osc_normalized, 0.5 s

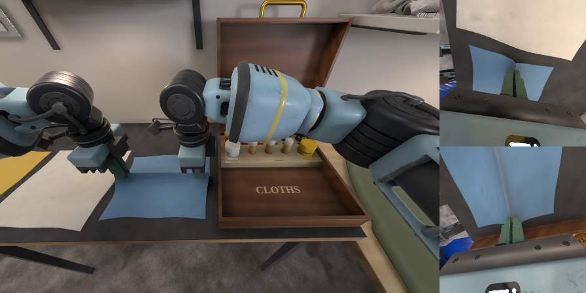R 463 53 45, 1 0 -100, 100 1 1, 3. L 463 255 44, 0 -1 -100, 100 2 0, 3. Base. Head 0 43. Camera 228 0 360, 73 0 -68, 0 -100 0

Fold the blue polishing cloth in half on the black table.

[-0.163, -0.001, 0.270, 0.000, 0.000, 0.000, 0.91, -0.167, 0.000, 0.282, 0.000, 0.000, 0.000, 0.90, 0.000, 0.000, 0.000, 0.000, 0.000]
